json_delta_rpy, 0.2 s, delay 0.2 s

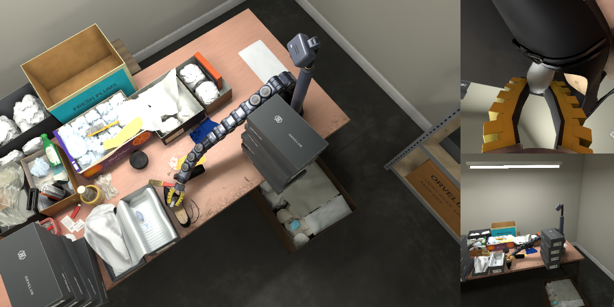R 456 595 70, 24 90 -35, -89 6 -46, 16. Camera 84 902 1721, 8 -33 -94, -98 -17 -3

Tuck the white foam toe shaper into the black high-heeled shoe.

{"arm": {"position": {"x": -0.1, "y": -0.1, "z": 0.4}, "rotation": {"roll": 0.1, "pitch": 0.1, "yaw": -0.4}, "grip": 0.16}}
